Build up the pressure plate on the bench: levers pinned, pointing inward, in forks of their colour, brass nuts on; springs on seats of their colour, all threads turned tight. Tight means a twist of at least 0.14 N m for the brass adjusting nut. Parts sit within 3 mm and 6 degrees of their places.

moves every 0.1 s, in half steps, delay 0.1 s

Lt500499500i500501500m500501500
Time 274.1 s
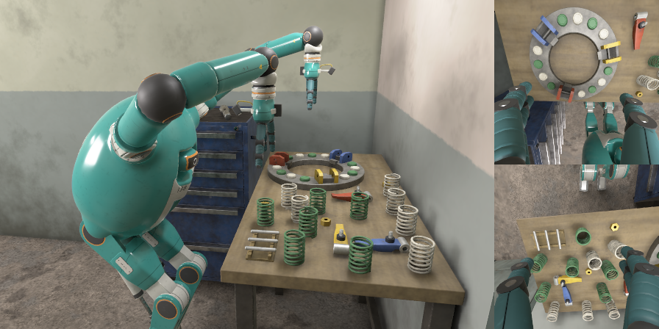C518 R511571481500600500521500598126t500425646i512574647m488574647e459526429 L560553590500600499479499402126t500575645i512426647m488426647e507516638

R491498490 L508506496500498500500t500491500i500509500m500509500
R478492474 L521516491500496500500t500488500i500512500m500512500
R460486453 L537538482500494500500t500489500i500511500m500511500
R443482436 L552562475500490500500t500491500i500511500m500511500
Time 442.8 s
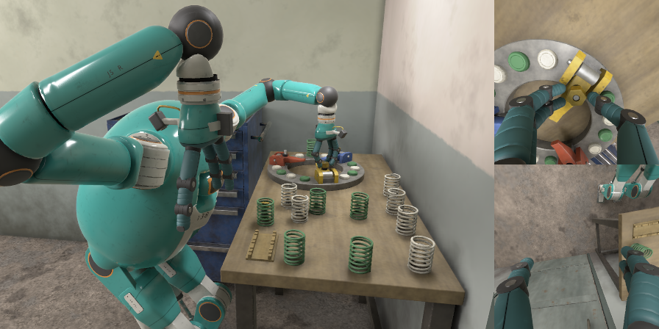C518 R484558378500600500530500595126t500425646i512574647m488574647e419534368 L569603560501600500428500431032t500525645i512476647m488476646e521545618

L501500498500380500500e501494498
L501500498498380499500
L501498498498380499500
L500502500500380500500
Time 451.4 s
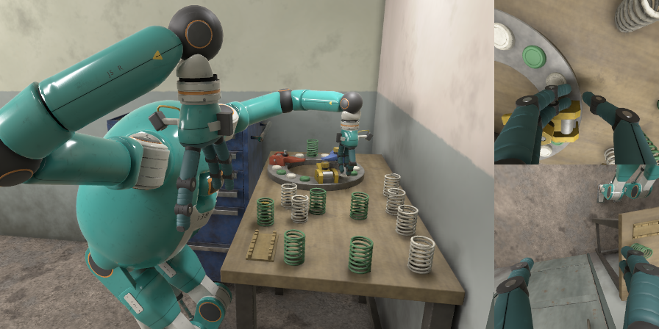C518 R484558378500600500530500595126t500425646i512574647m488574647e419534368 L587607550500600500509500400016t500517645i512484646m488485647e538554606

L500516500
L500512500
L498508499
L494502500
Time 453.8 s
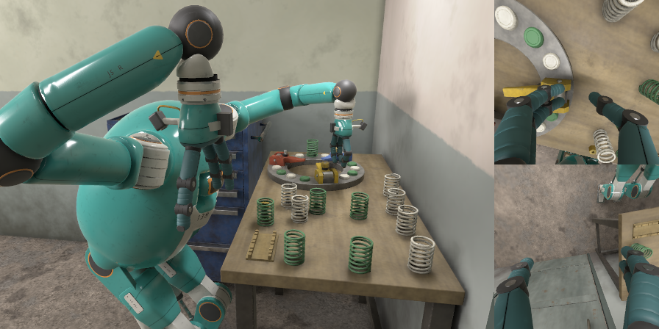C518 R484558379500600500530500595126t500425646i512574647m488574647e419534368 L577595542501600500515500401036t500527645i512474646m488474647e538551605

L403478417500482500500
L401482416499482502500
L402486414499482502500
L406488415499482502500
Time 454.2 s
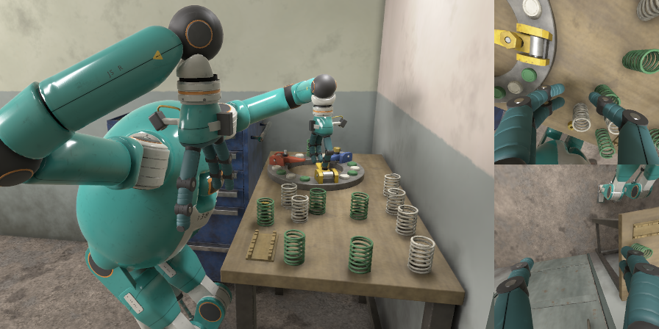C518 R484558379500600500530500595126t500425646i512574647m488574647e419534368 L556590524501600500528500404036t500527645i512474646m488474647e544549597

L410492421499484502500
L421498432499486502500
L442504450499490502500e522492442
L463508469499494502500e512494462
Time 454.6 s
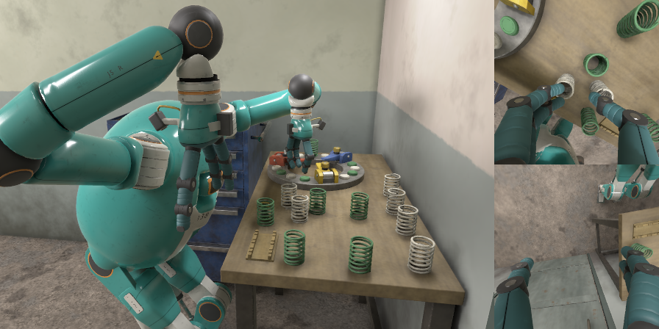C518 R484558378500600500530500595126t500425646i512574647m488574647e419534368 L538589508501600501538500408036t500527645i512474646m488474647e552548580

L482508485
L495504496
hold
hold
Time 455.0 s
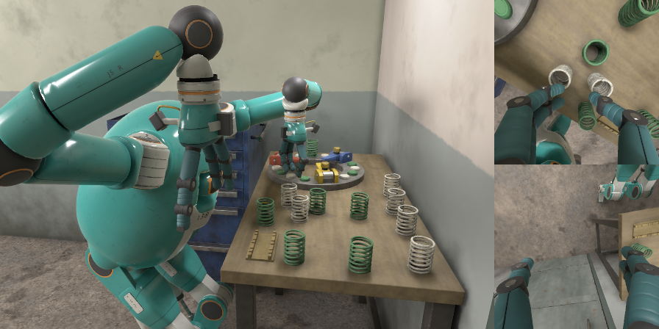C518 R484558378500600500530500595126t500425646i512574647m488574647e419534368 L535590505501600501540500408036t500527645i512474646m488474647e554547575

B499500501
B491497509
B477491523
B464486535
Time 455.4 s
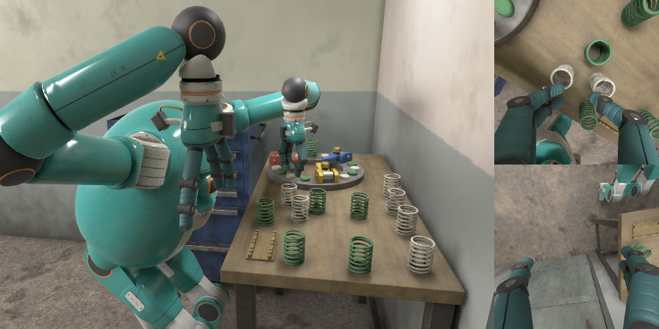C518 R485558379499600500528500596126t500425646i512574647m488574647e419534368 L533590507500600500541500409036t500527645i512474646m488474647e552547576

B459485539
B464487535
B477491523
hold
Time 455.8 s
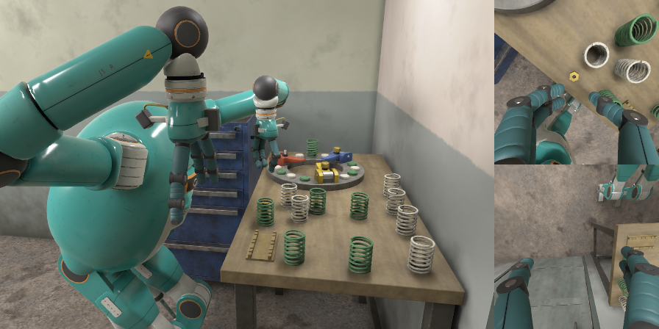C518 R479558384500600500518500598126t500425646i512574647m488574647e417534365 L513589516501600500551500414036t500527645i512474646m488474647e527547587

hold
hold
hold
hold
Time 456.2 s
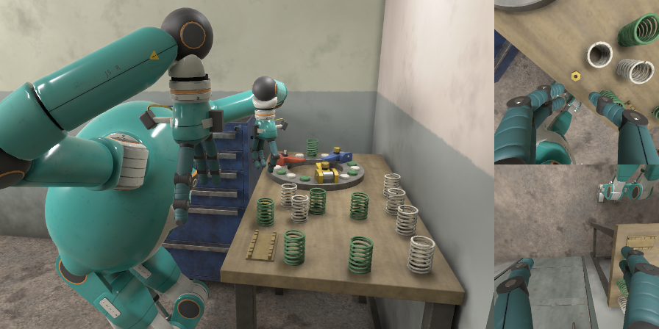C518 R481558384500600500517500599126t500425646i512574647m488574647e417534364 L514590516500600500551500414036t500527645i512474646m488474647e524547588

hold
hold
L502516501
L500532500
